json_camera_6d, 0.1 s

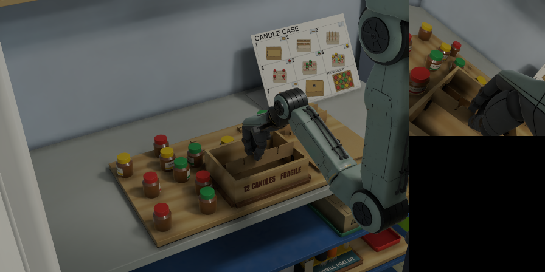R 149 52 1605, 2 83 56, -46 -49 74, 0, tips 20 47 148, 30 64 150, 8 64 149, -13 52 68. Base. Camera 1860, -5 -84 -54
{"arm": {"position": [0.149, 0.052, 1.605], "rotation": [-0.886, 0.272, -0.374, -0.463, -0.493, 0.737], "gripper": 0.000, "thumb": [0.020, 0.047, 0.148], "index": [0.030, 0.064, 0.150], "middle": [0.008, 0.064, 0.149], "ring": [-0.013, 0.052, 0.068]}, "base": [0.000, 0.000, 0.000]}

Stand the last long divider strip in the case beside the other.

{"arm": {"position": [0.150, 0.064, 1.613], "rotation": [-0.885, 0.275, -0.375, -0.464, -0.494, 0.735], "gripper": 0.000, "thumb": [0.022, 0.062, 0.143], "index": [0.029, 0.056, 0.147], "middle": [0.007, 0.056, 0.145], "ring": [-0.013, 0.052, 0.068]}, "base": [0.000, 0.000, 0.000]}
